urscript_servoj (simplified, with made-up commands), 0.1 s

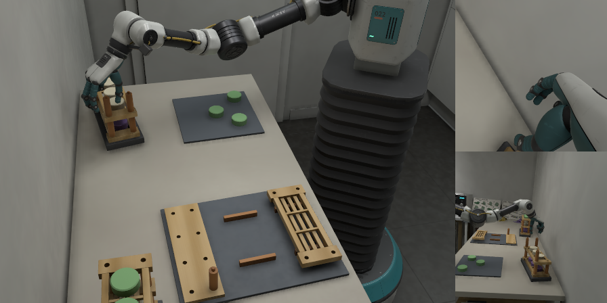R joints 48 52 58 35 -73 0, 514 -689 203, 5 -2 -100, 89 -46 5, 57, tips 15 11 124, 24 82 126, 6 83 125, -10 40 66, -21 39 60. Torso joints 401. Base. Camera 1460 25 912, -74 -27 -61, -35 94 1
servoj([0.8433, 0.9013, 1.0043, 0.6102, -1.2785, 0.0011])
rq_move(105)
set_thumb([0.015, 0.011, 0.124])
set_index([0.024, 0.082, 0.126])
set_middle([0.006, 0.083, 0.125])
set_ring([-0.010, 0.040, 0.066])
set_little([-0.021, 0.039, 0.060])
set_torso([0.401])
set_base([0.000, 0.000, 0.0000])

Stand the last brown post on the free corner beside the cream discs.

servoj([0.8406, 0.9024, 1.0077, 0.6106, -1.2788, 0.0032])
set_ring([-0.010, 0.040, 0.065])
set_little([-0.022, 0.039, 0.059])
set_base([0.012, 0.013, 0.1171])
